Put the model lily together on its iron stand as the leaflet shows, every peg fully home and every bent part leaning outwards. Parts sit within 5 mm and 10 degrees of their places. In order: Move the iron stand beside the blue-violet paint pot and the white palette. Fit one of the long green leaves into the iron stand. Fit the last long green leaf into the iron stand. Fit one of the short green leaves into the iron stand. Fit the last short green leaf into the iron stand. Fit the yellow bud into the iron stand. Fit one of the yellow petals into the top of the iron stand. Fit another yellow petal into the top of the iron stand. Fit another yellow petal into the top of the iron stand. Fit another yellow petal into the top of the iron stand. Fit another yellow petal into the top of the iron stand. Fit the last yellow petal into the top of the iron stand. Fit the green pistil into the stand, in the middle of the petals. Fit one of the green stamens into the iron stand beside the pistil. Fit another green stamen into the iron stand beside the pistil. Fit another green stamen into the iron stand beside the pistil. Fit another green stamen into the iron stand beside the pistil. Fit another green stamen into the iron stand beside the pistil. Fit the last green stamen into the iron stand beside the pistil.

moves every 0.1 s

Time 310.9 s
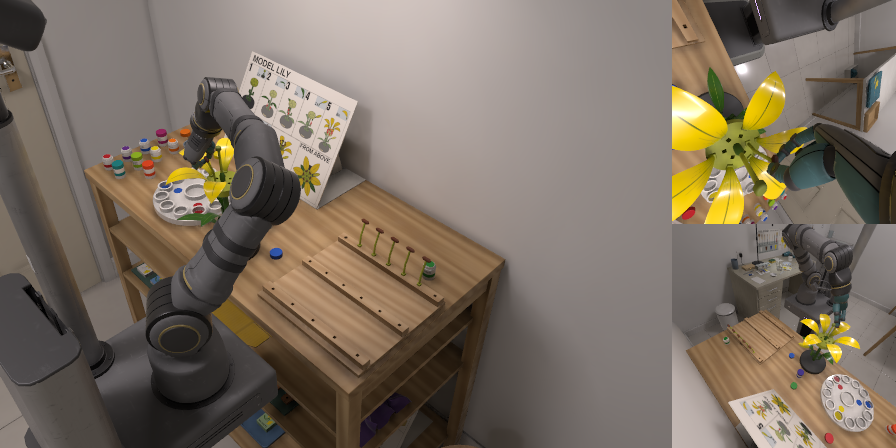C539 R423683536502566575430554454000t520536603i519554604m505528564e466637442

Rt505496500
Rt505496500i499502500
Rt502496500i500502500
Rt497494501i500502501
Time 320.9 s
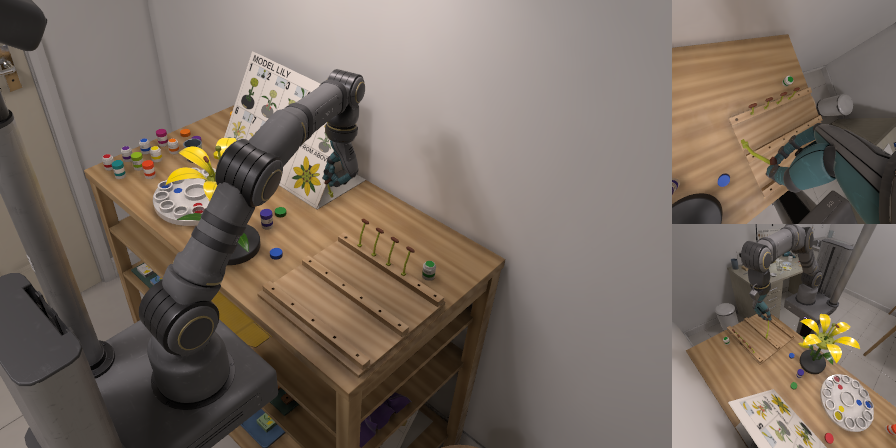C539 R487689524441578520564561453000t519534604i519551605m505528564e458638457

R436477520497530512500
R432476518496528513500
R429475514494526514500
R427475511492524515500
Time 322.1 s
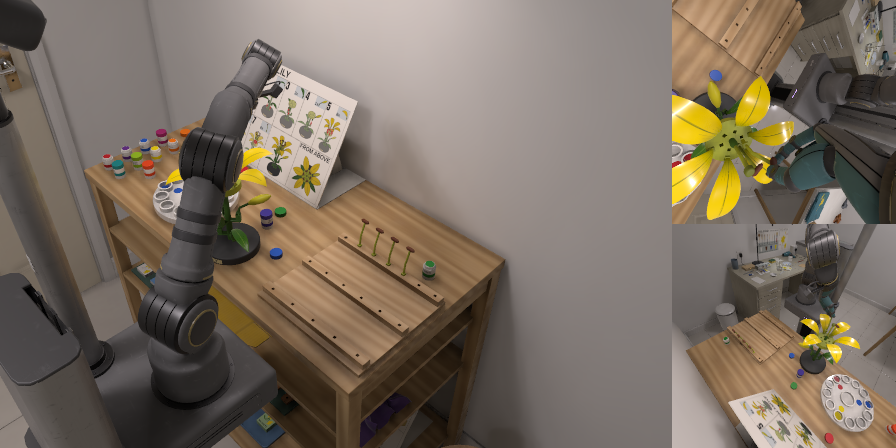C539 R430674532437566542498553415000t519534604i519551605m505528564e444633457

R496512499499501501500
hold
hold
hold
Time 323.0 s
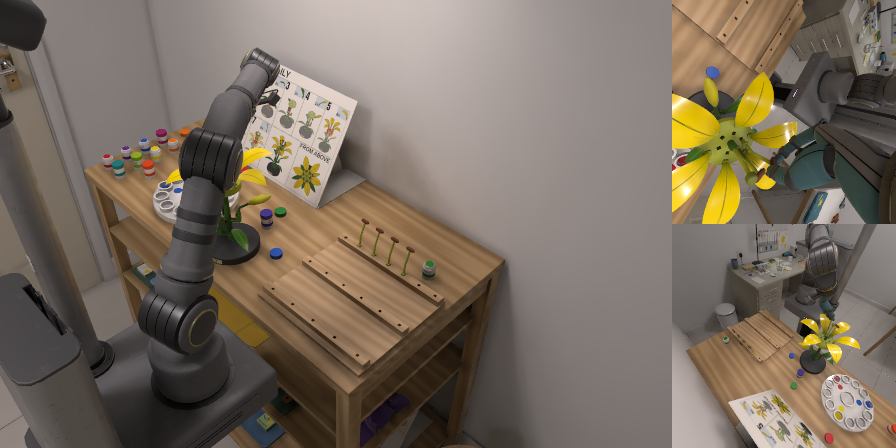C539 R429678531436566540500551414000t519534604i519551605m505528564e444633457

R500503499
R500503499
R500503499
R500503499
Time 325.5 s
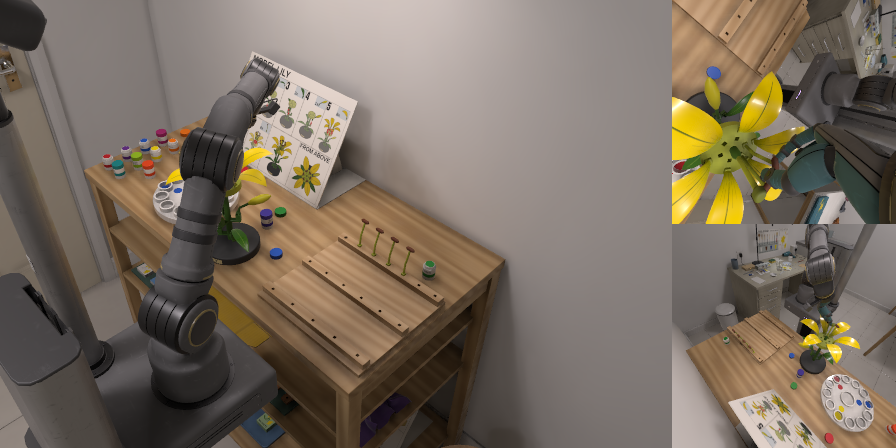C539 R429683531436566539501551414003t521526605i518555605m505528564e444633457

hold
Rt498499500
Rt499500500
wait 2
R507493496
R513485492
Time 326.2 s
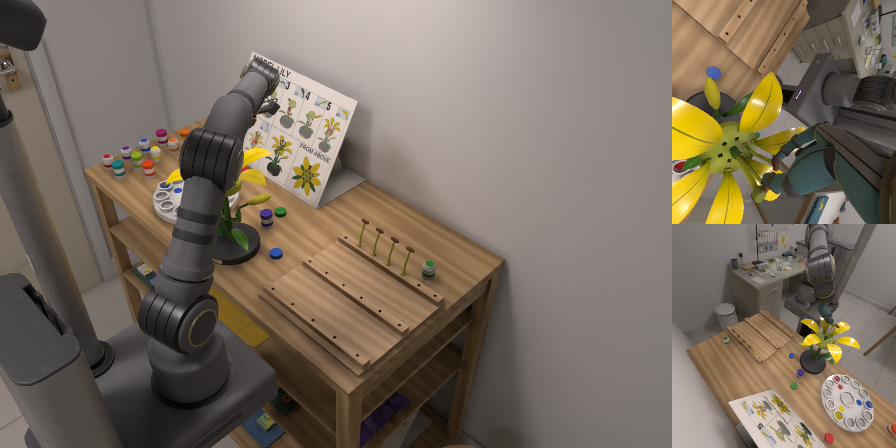C539 R429683531436566539501551414006t518524605i518557606m505528564e444633457

R518476490501499499500
R520470491502496498500
R525471495504490496500
R531477500506484493500
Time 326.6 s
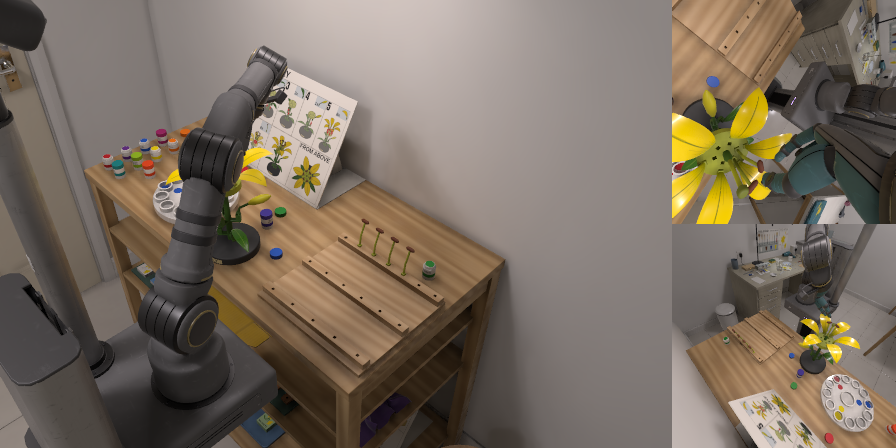C539 R435675528436567538505553415006t518524605i518557606m505528564e444632456

R540489505508477489500
R548501507509471485500
R555510508509467482500
R560516508507465479500
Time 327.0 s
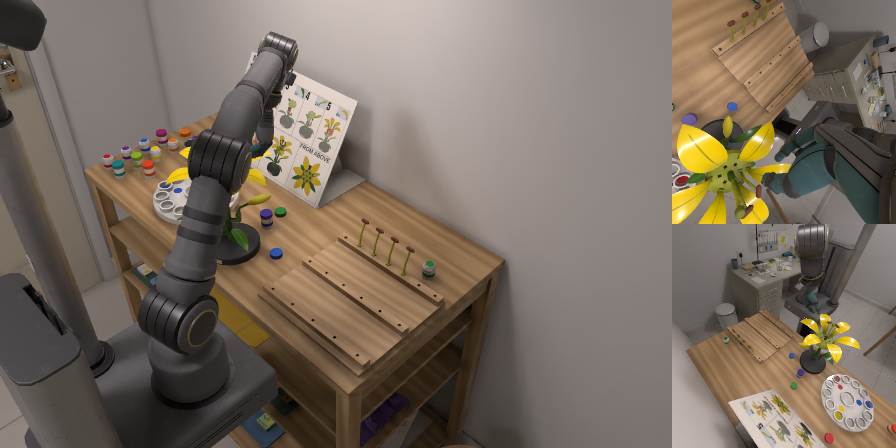C539 R448673530437573526535557426006t518524605i518557606m505528564e447636460

R564518507503464478500
R567519505499464478500
R570520502495463479500
R571520498491463480500
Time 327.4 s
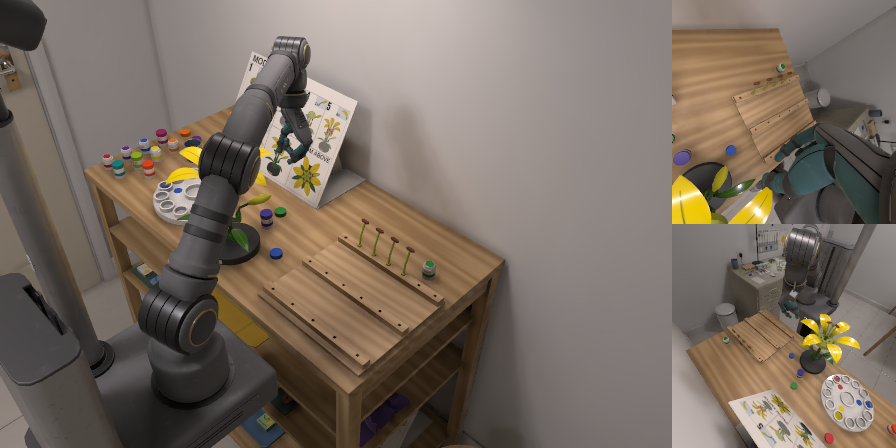C539 R469680530449586505572546447006t518524605i518557606m505528564e450641466

R571521494488463483500
R569521492484464486500
R567522490482464490500
R564524489481463494500
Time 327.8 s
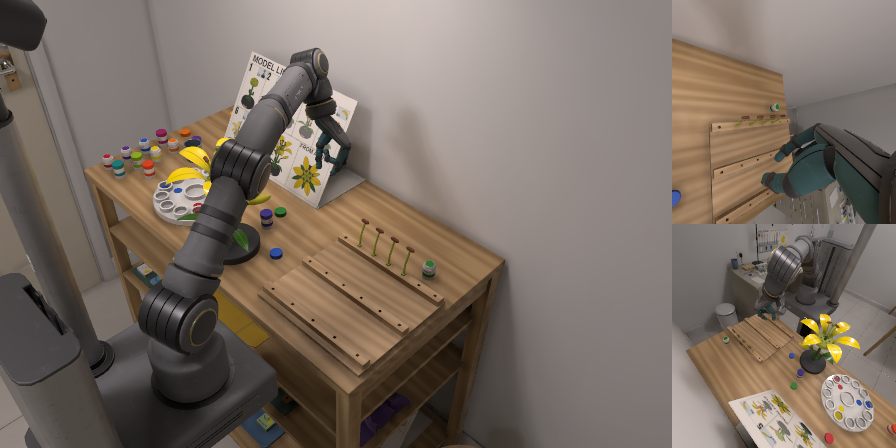C539 R491686527466591475593527474006t518524605i518557606m505528564e453648471

R560525488481463499500
R557526487481462502500e520520504
R554528487481462505500e521519501
R551529487482461508500
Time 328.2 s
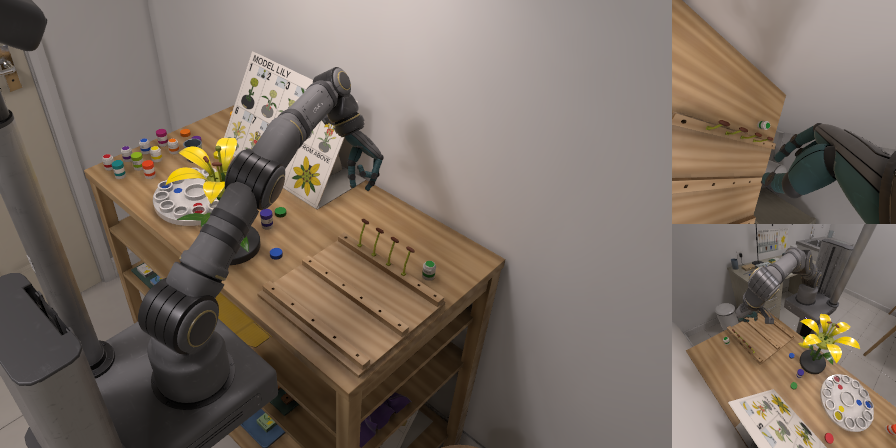C539 R509694522482582446596526508006t518524605i518557606m505528564e459654473

R548531488484462510500
R545532489485462511500
R542532490487463512500
R538533490488465512500
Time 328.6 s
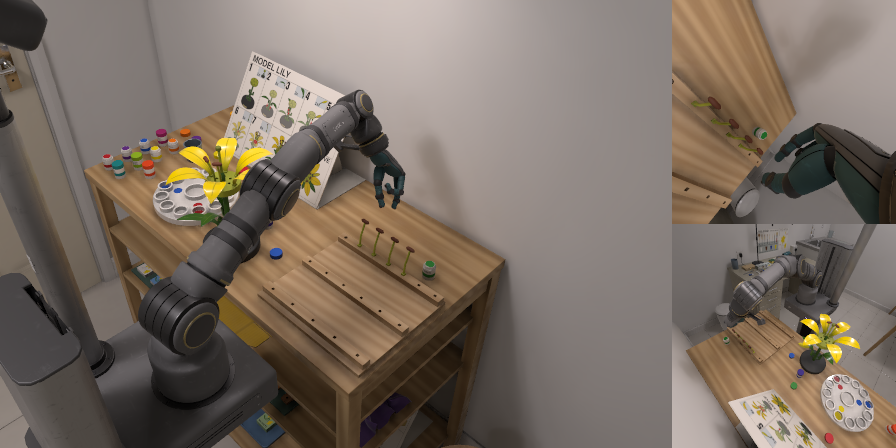C539 R524703518499570429582541539006t518524605i518557606m505528564e465659472

R533532492490469512500
R527530493492474510500
R518521495495482507500
R510512497498490504500
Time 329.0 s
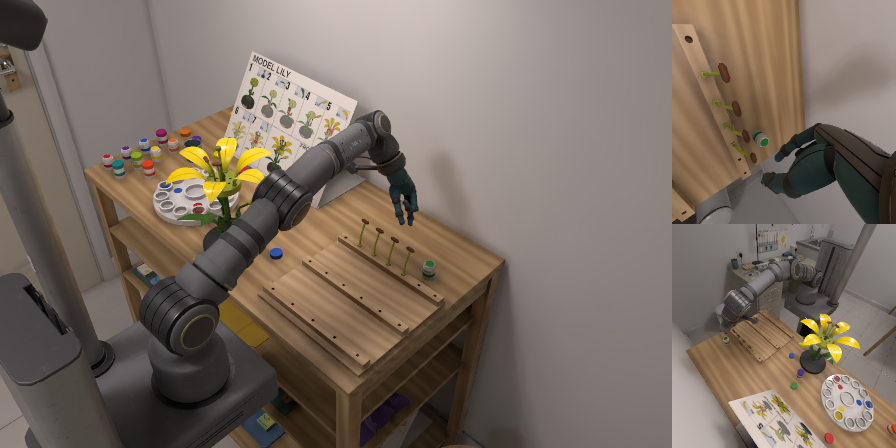C539 R533713515513564424562555556006t518524605i518557606m505528564e469664471

hold
hold
hold
hold
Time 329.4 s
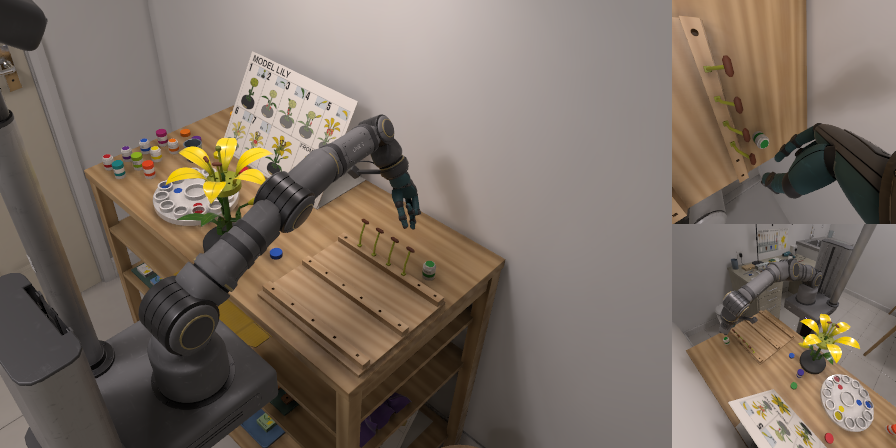C539 R534714515515563424559556558006t518524605i518557606m505528564e470664470

R500510499
R500520498
R500526494
R501525490
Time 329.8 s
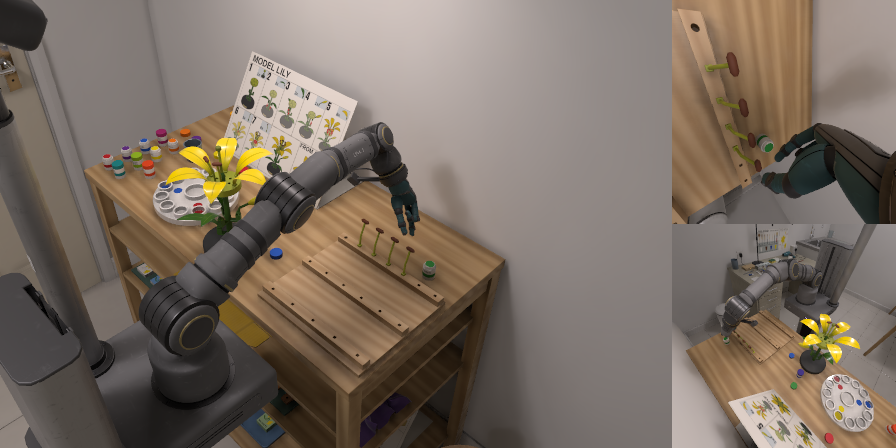C539 R534720515515563424559556558006t518524605i518557606m505528564e470664470

R502521487
R503516486501500500500
R503513487
R503510488
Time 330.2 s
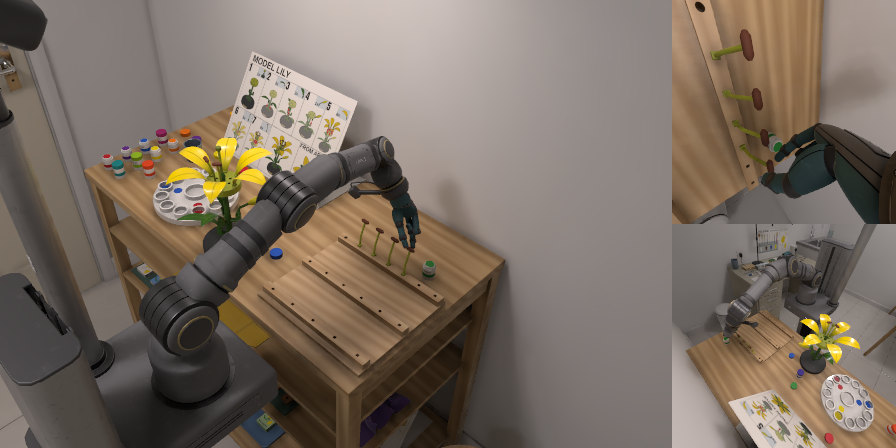C539 R535725511515564424559555558006t518524605i518557606m505528564e472661467

hold
R501503495
hold
hold
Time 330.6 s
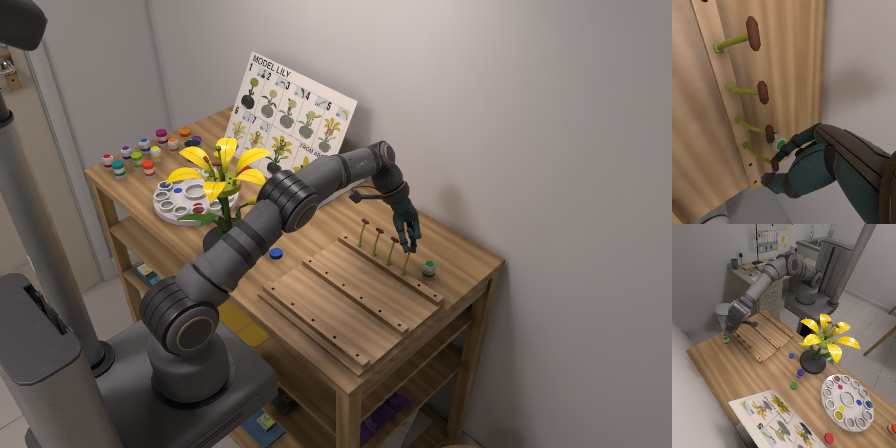C539 R535726509515564425559555559006t518524605i518557606m505528564e472660466

hold
Rt499504500i500497500
Rt500508499i500495499
Rt500508499i500495499
Rt501509498i500495499
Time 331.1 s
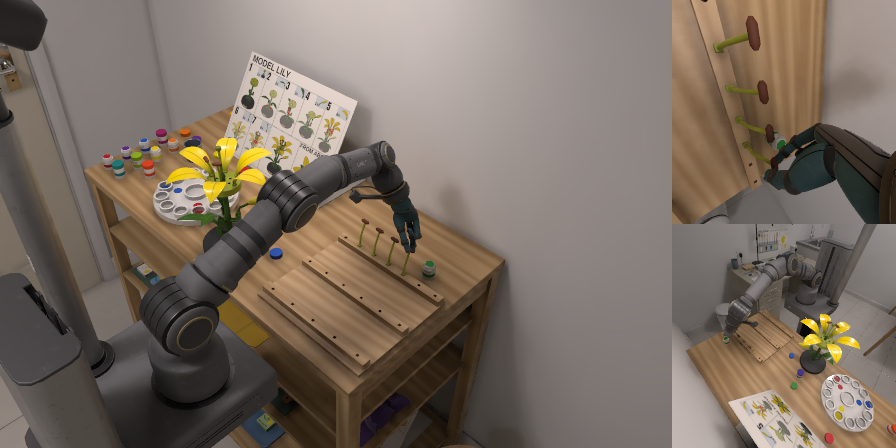C539 R535726509515564425559555559000t518531604i518552605m505528564e472660466

Rt501508498i500495499
Rt501509497i500495498
Rt501509497
hold
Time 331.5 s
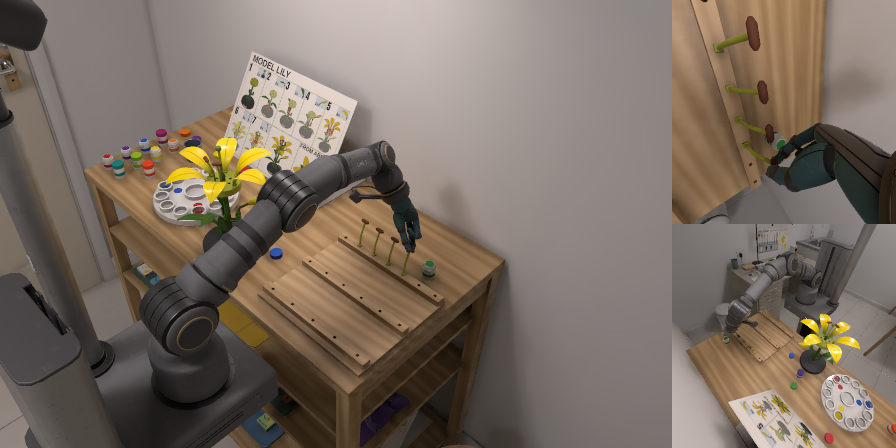C539 R535726509515564425559555559000t518534604i519552605m505528564e472660466

Ri500494499
hold
hold
hold
R499492498501500499500
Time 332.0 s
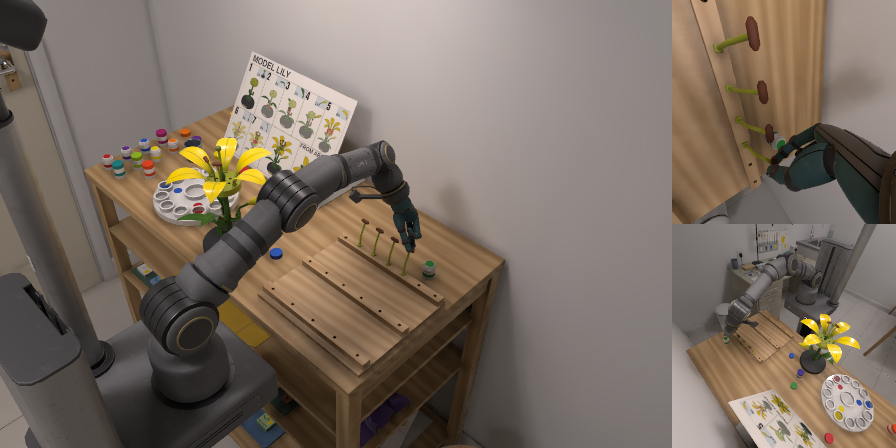C539 R535726509515564425559555559000t518535604i519552606m505528564e472660466

R497482498502500498500
R493471499503498497500
R487464501502495498500
R474459506501489499500
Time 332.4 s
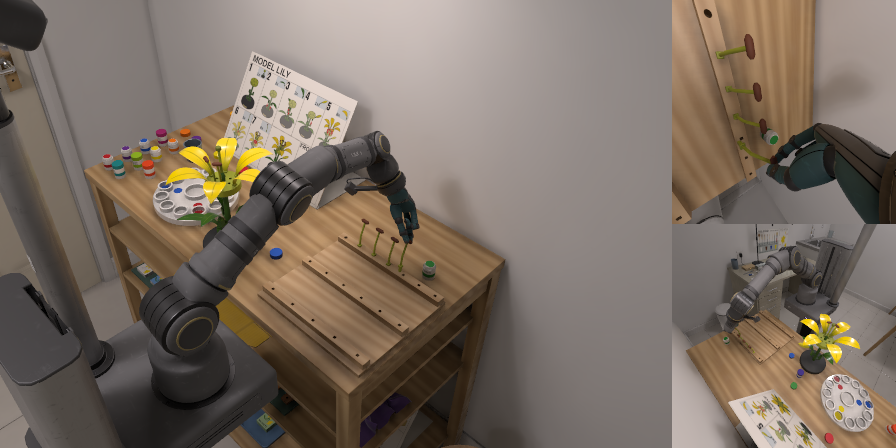C539 R533718509519565427559552562000t519535604i519552606m505528564e470654463

R461456510501483500500e479461480
R448455514501477500500
R440454516500474500500
R436454517500472500500
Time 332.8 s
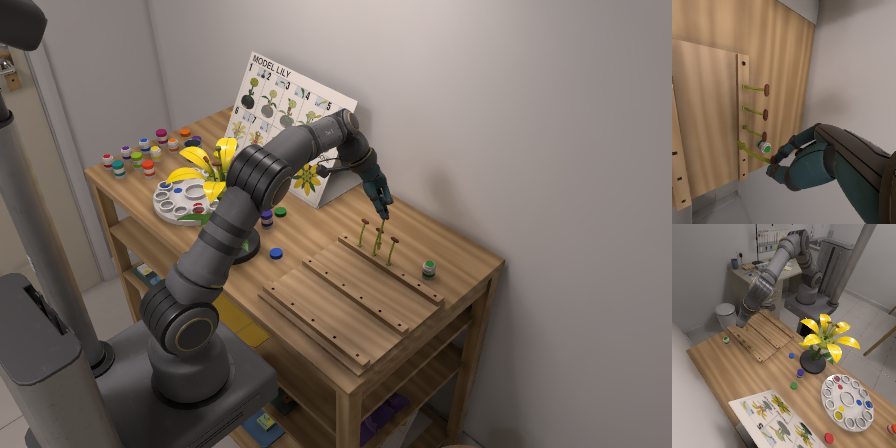C539 R518704514536566434543551574000t519535604i519552606m505528564e462641457

R434455517500471501500
R433455517500470501500
R433455517500470501500
R433455517500470500500
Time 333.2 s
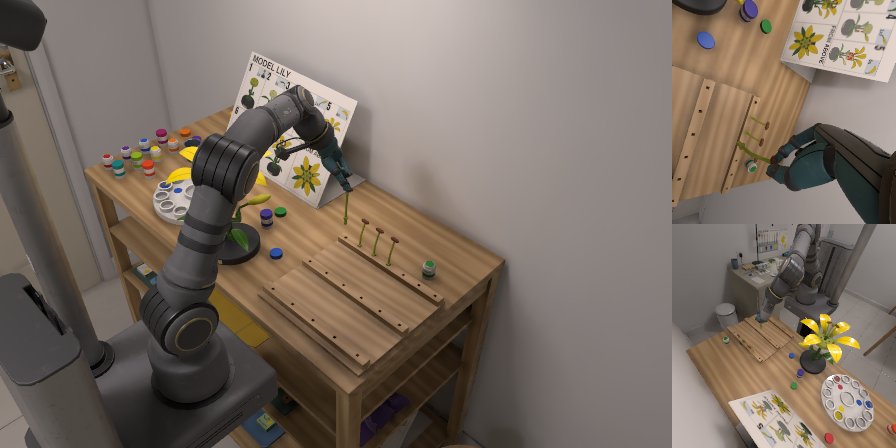C539 R498690520555566449517551584000t519535604i519552606m505528564e451631449

R433455517500470501500
R433455517500470501500
R434454517500470501500
R434454517500470500500
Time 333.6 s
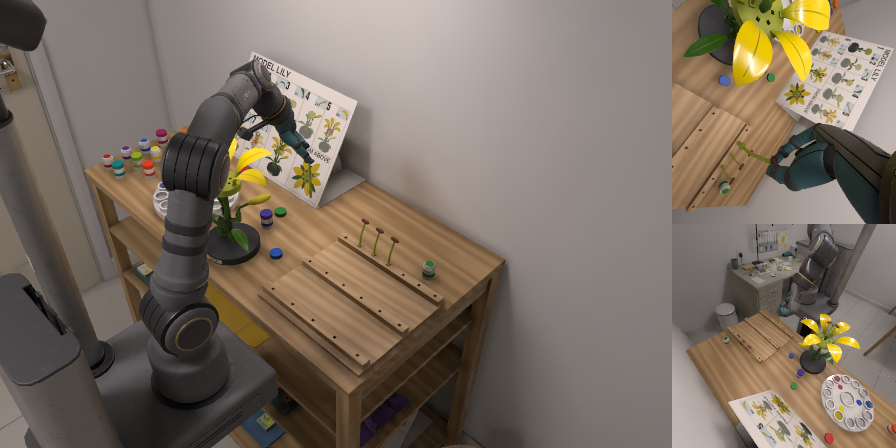C539 R477676527568567469489551585000t519535604i519552606m505528564e441626443

R435455516500470500500
R434456516501470500500
R434458516500469501500
R433460517501468501500
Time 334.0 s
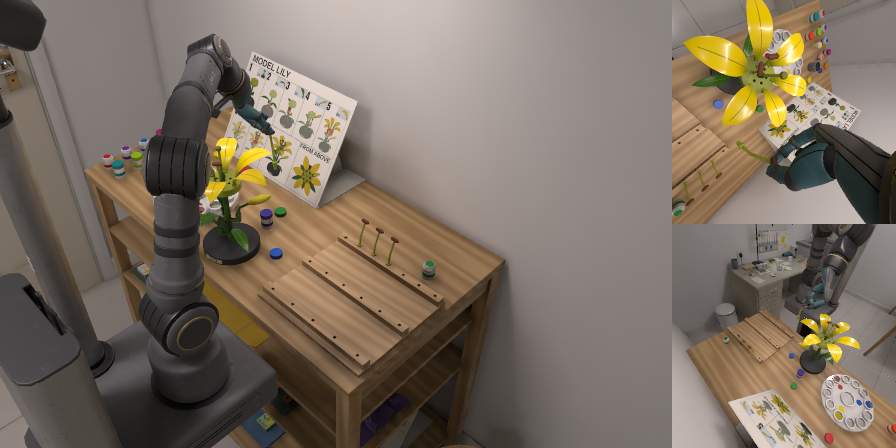C539 R457662533574566493462551577000t519535604i519552606m505528564e435625440

R432464518500468501500
R432467518501468500500
R433472518501468500500
R440482516501471500500
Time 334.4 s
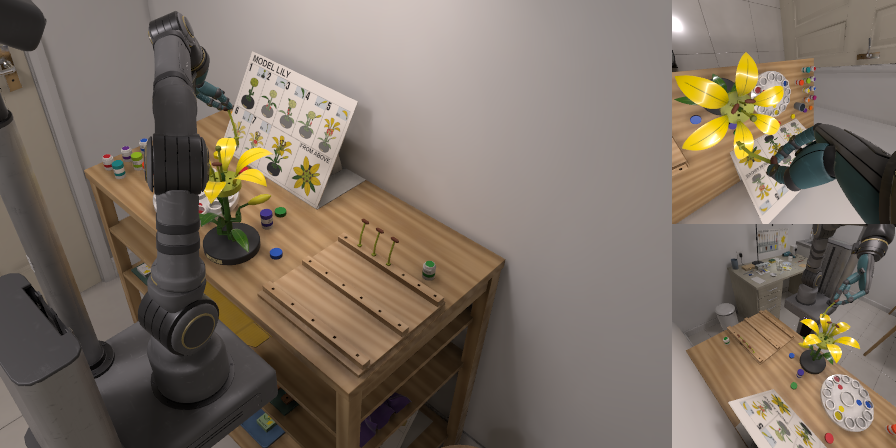C539 R435652540572566519438550560000t519535604i519552606m505528564e434625443

R449496513500475501500
R464517510500482501500e504502507
R477535506500488501500e503500499
R489545503e502498494
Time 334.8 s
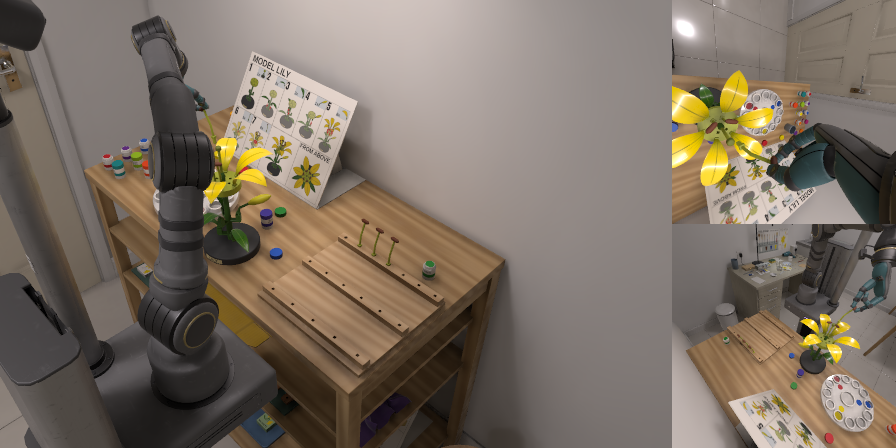C539 R423657544567567533427550546000t519535604i519552606m505528564e435626446

R496548501e500498493
R499544500e500499495
R501539499e500499497
R501532499e501500499
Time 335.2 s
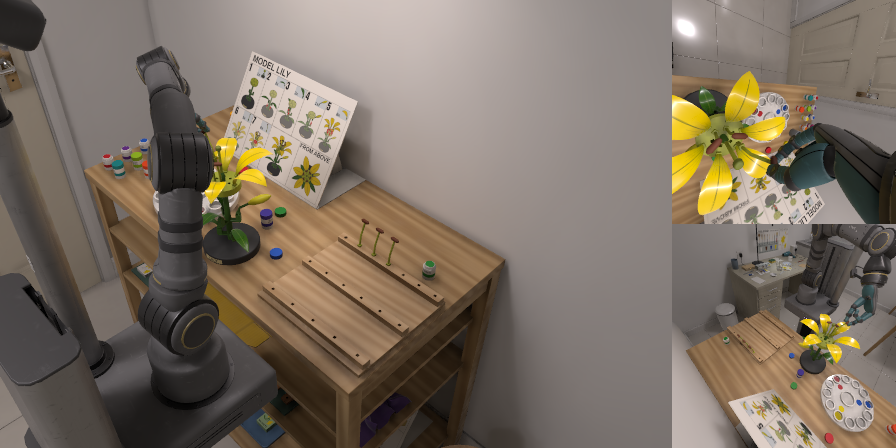C539 R422671544566567534426550546000t519535604i519552606m505528564e435626445

R502526499
R502517500
hold
hold
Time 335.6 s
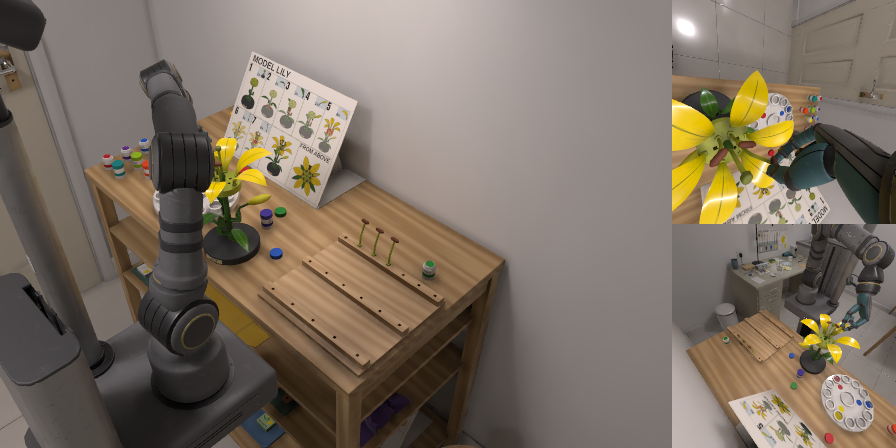C539 R422677544566567534426550545000t519535604i519552606m505528564e436626445

R501501499
hold
hold
R502500498502498502500
R503501497503497505500
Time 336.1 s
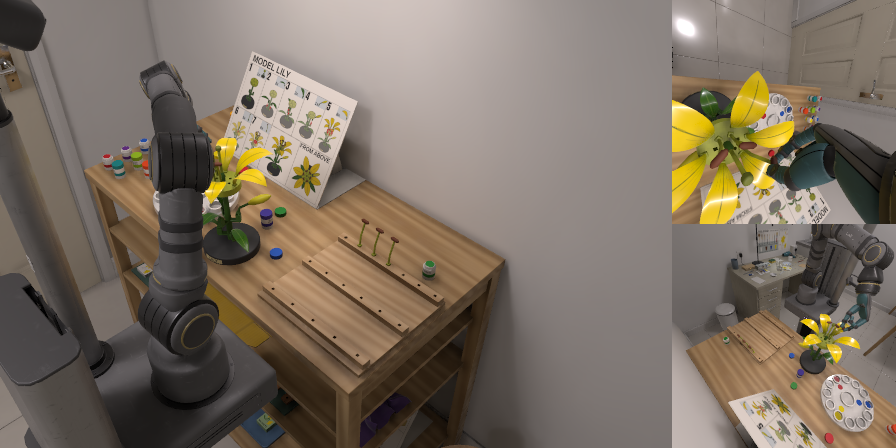C539 R422677544566567534426549545000t519535604i519552606m505528564e435626444

R504501495504496507500
R504502495504496507500
R504502497504497506500
R503503499
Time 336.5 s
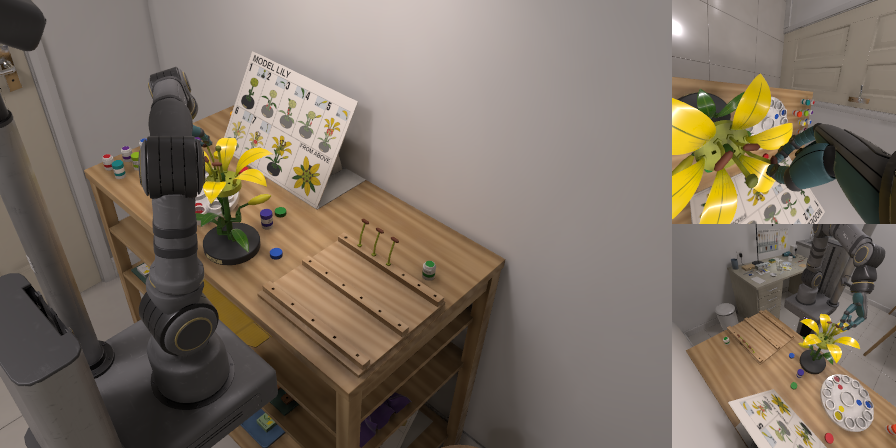C539 R423678543560570540421542544000t519535604i519552606m505528564e433624439

R502502501501499502500
R502503501
R502503501
R502503501
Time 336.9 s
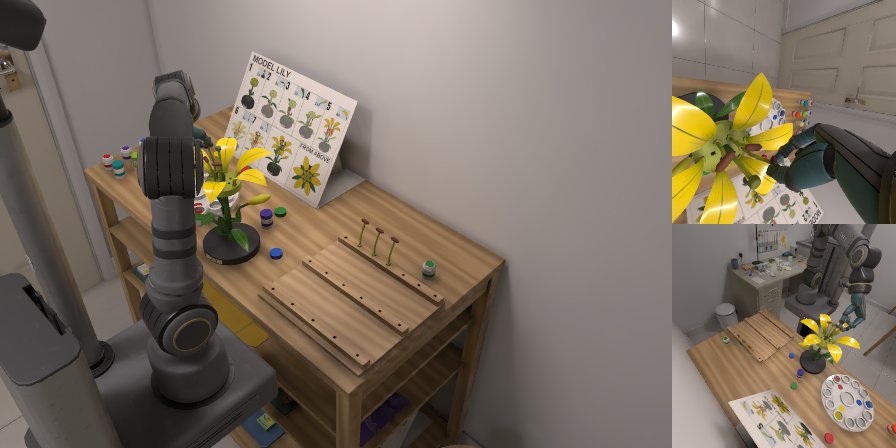C539 R423679543558570541420541544000t519535604i519552606m505528564e433624439

hold
R501502500
hold
hold
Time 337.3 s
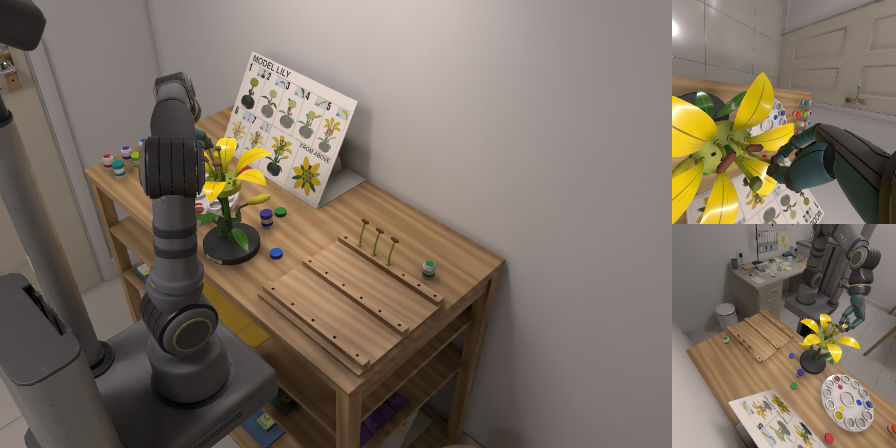C539 R423679544558570541420541544000t519535604i519552606m505528564e434624439

hold
hold
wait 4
R502502500
R502504500
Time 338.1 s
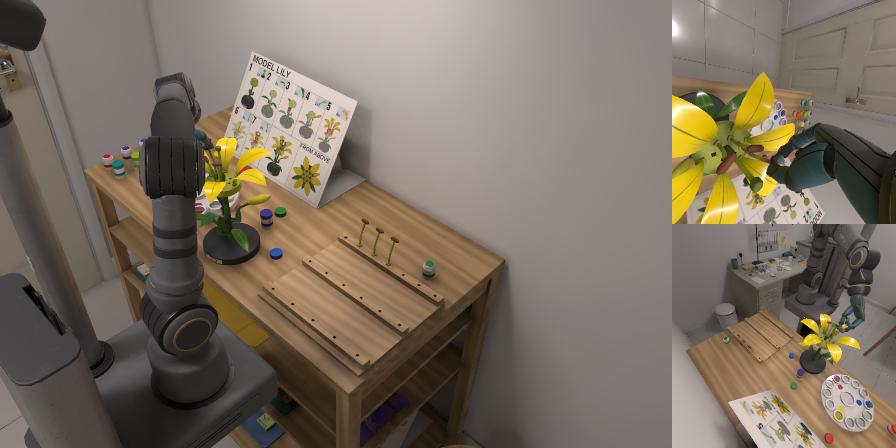C539 R423680544558570541420541544000t519535604i519552606m505528564e434624439

R502506500
R501506499
R501506499
R501506499
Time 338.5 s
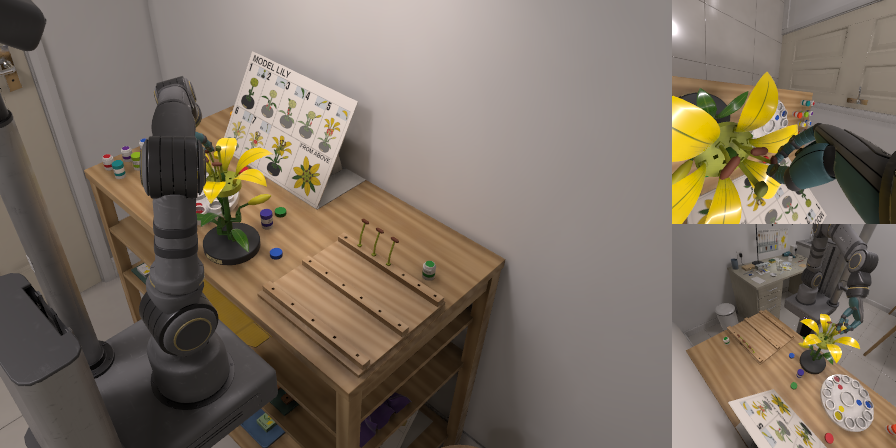C539 R423682544558570541420541544000t519535604i519552606m505528564e434624440

hold
R501503500
hold
hold
hold
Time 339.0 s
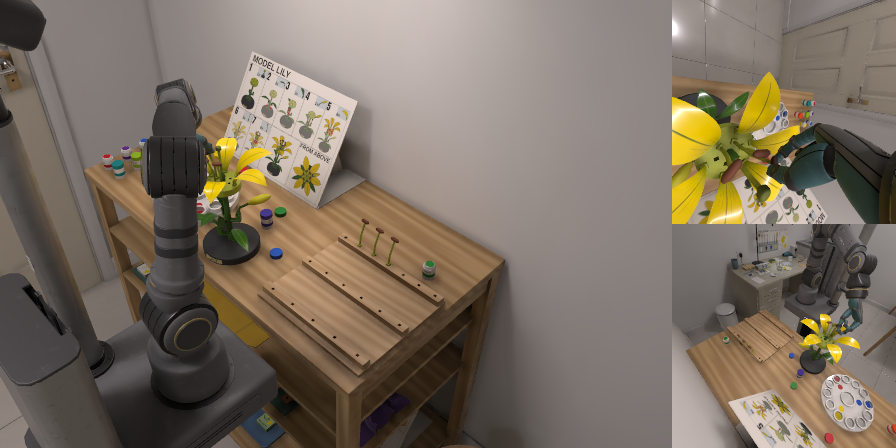C539 R423683544558570541420541544000t518535604i519552606m505528564e434624440

Rt502493501i500502500
Rt504495500
Rt505496500
Rt502495500i500503500
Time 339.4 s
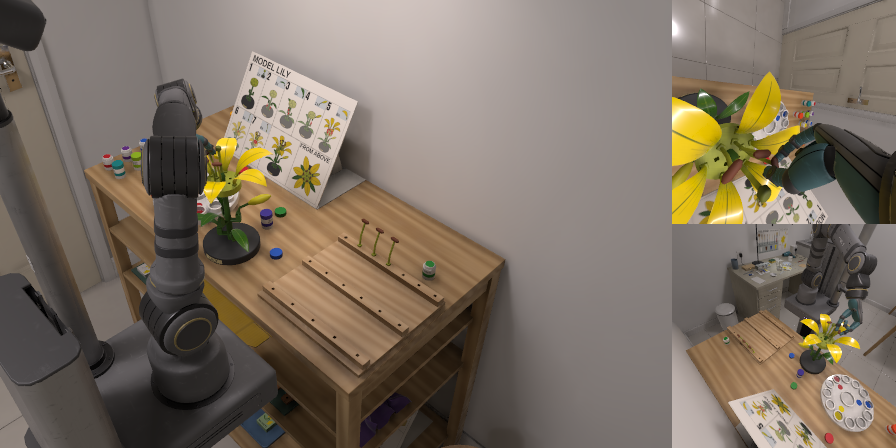C539 R423683544558570541420541544000t522531604i519554606m505528564e434624440

Rt498494501i499503500
Rt496494501i499502500
Rt496497501i499501500
hold
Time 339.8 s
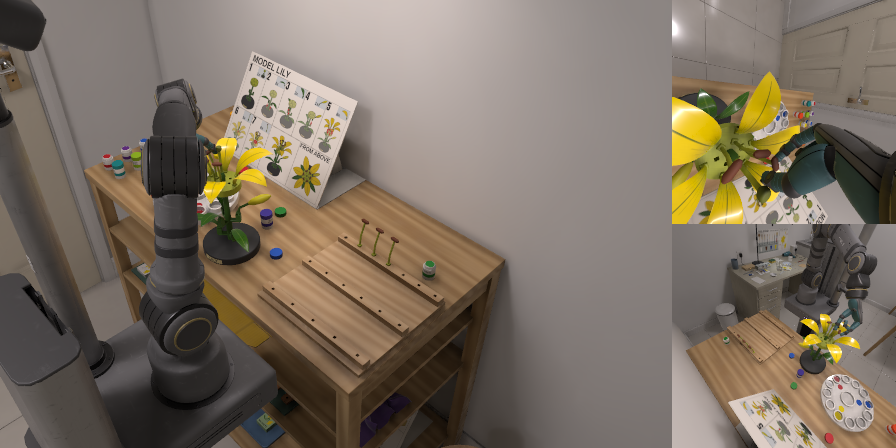C539 R423683544558570541420541544006t519524605i518557606m505528564e434624440

hold
R495492496
R490484493
R488474491500501500500
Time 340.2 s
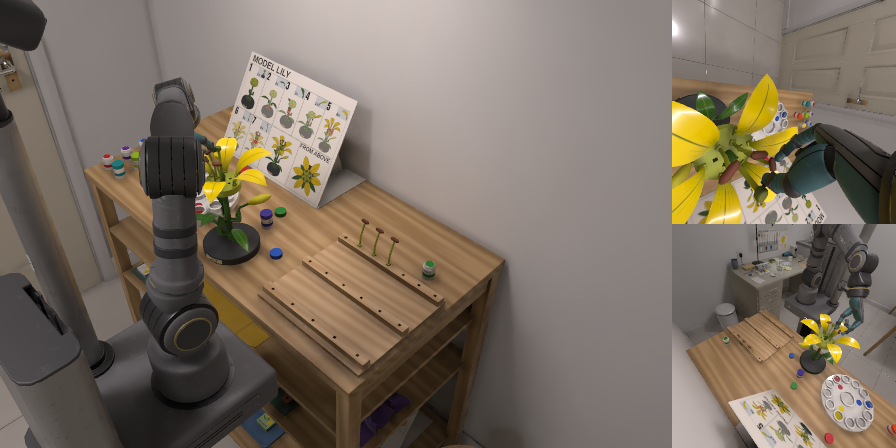C539 R422681543558570541420541544006t518524605i518557606m505528564e433624439

R492467491500503499500
R509463491499510499500
R527462492499516498500
R548469492498525497500
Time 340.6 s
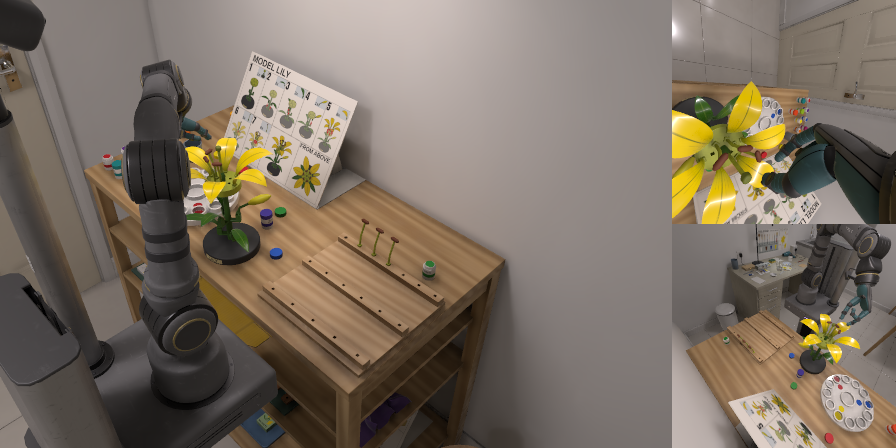C539 R423671540562570536424542550006t518524605i518557606m505528564e429623436

R562480493497530496500
R571498492497534496500
R575514493497536496500
R576528492497536495500
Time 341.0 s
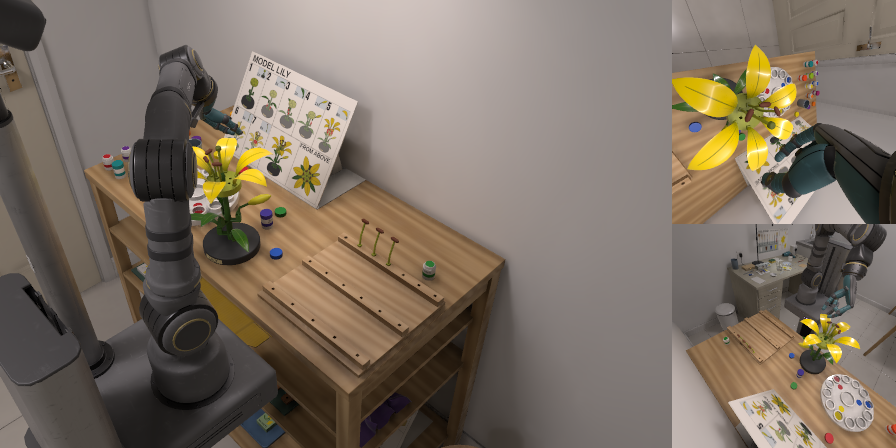C539 R443668537572568511446546570006t518524605i518557606m505528564e432624437

R575537492497536495500
R575542492497535495500
R575543493497535495500
R576544493497535495500
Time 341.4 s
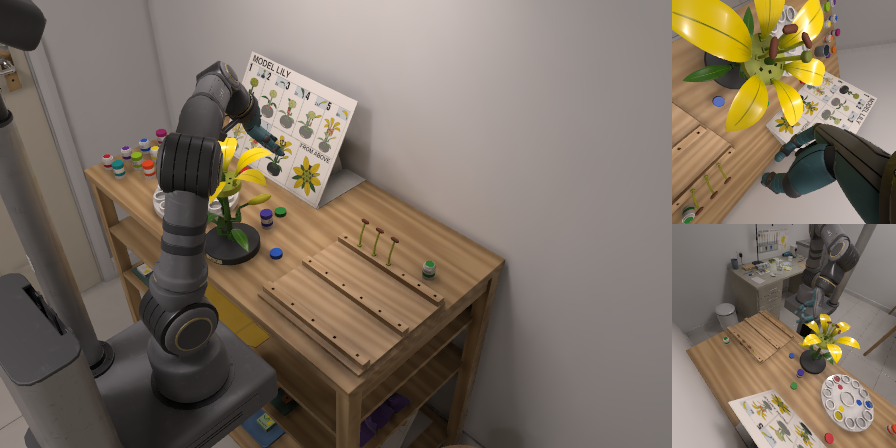C539 R466679533574565480478551583006t518524605i518557606m505528564e440626444

R576544493497535495500
R576545492496535495500
R576545492497535496500
R576545492497535495500e535539539
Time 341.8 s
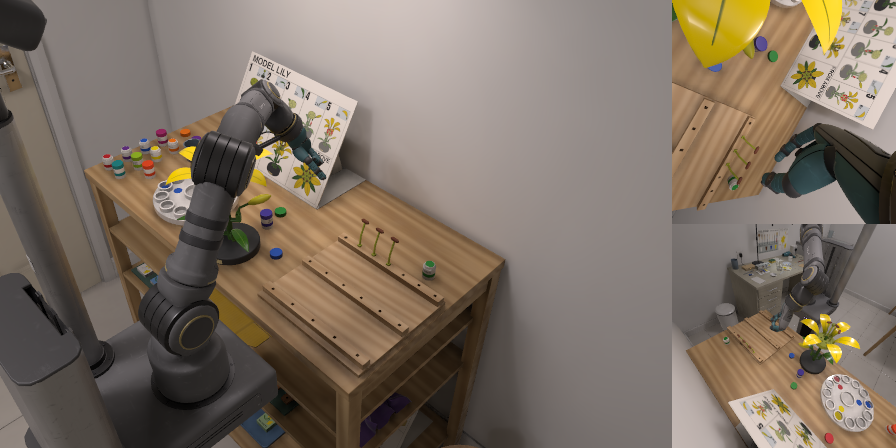C539 R489692530563560451513554583006t518524605i518557606m505528564e450634455

R576544492497535495500
R574543491497533495500
R570541492497531496500
R562536492497527496500
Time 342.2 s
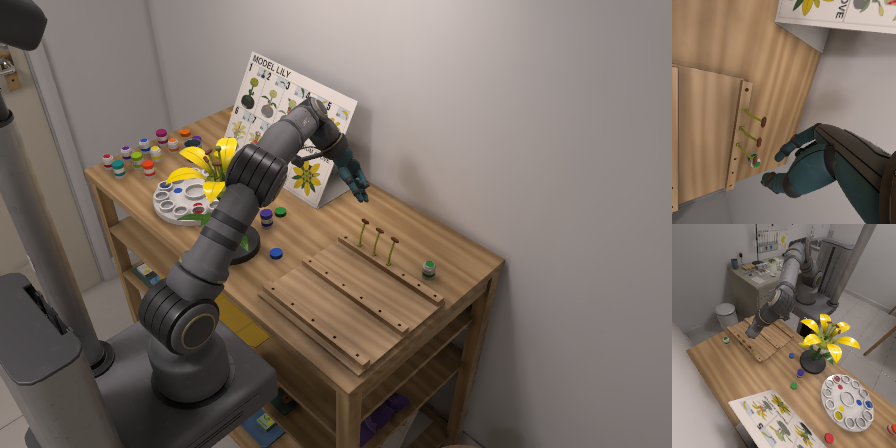C539 R512705526543556429544555571006t518524605i518557606m505528564e461649467

R552531493497523497500
R535521495498516497500
hold
R508504498
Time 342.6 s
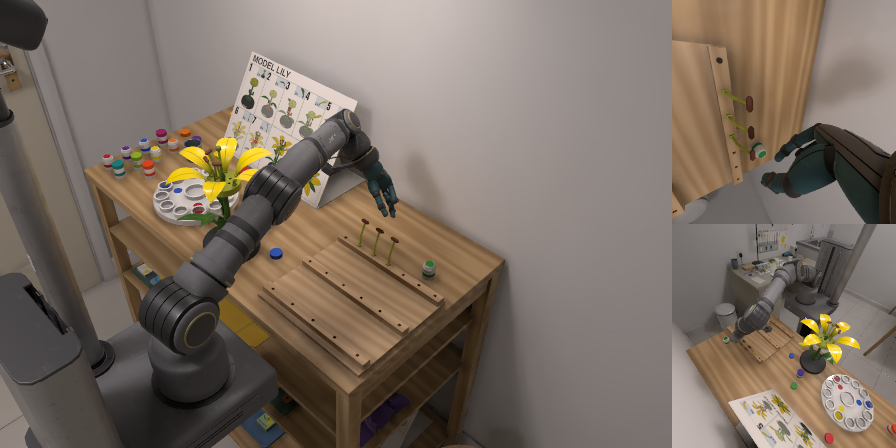C539 R524713524528553420559556558006t518524605i518557606m505528564e464664475

R503501499
hold
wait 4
R500500499
hold
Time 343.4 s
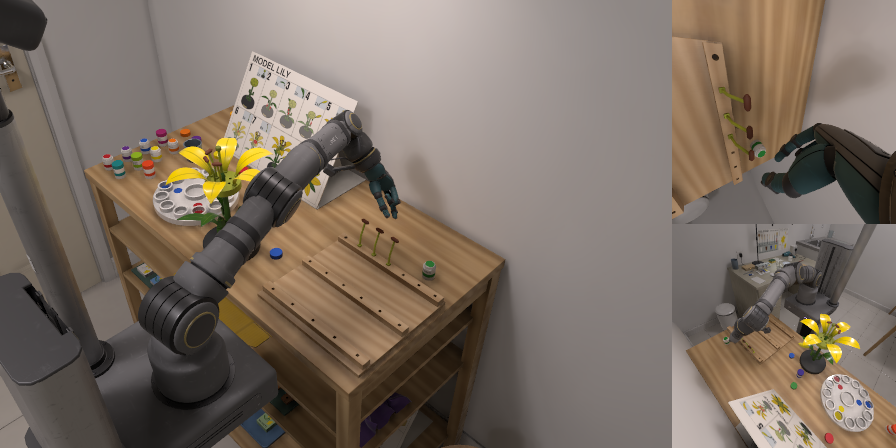C539 R525714524528553420560555558006t518524605i518557606m505528564e465665475

hold
R500499499
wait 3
R500510499500500501500
R500519499501499501500
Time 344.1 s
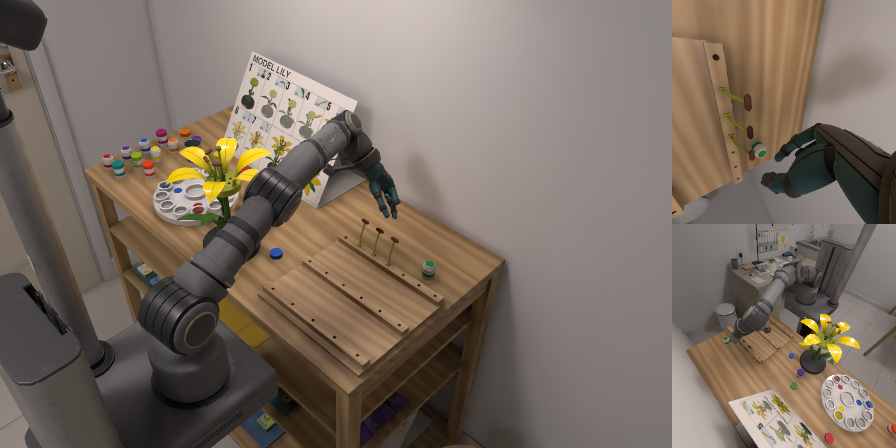C539 R525714524528553420560555558006t518524605i518557606m505528564e465665475

R501525497
R503525495501499501500
R504521491
R505517488
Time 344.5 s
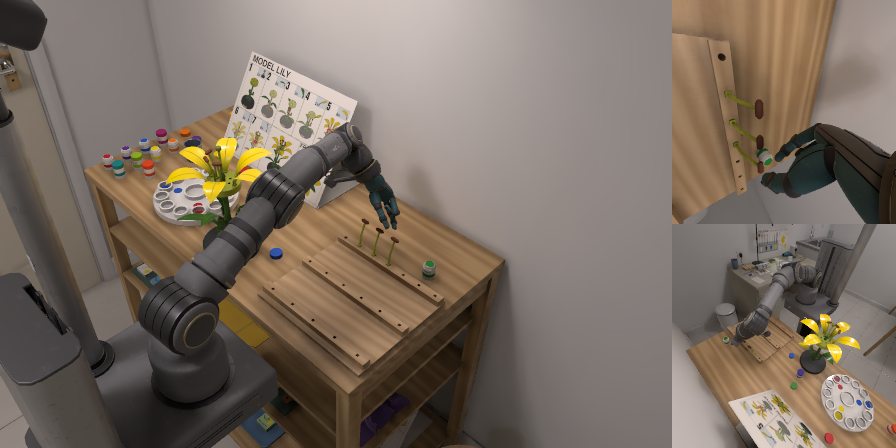C539 R525722523528554421559556559006t518524605i518557606m505528564e466665474

R505512486
R505509486
R504508488
R504506490
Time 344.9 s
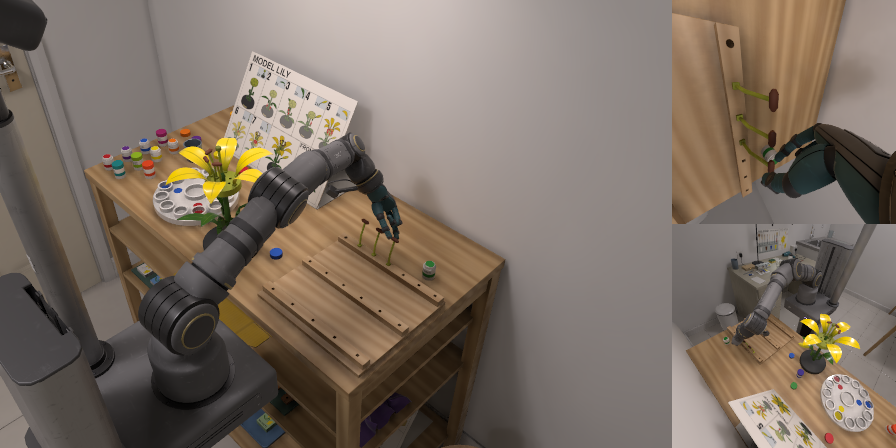C539 R526725519529554421559556559006t518524605i518557606m505528564e467663472

hold
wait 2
R500500499
hold
hold
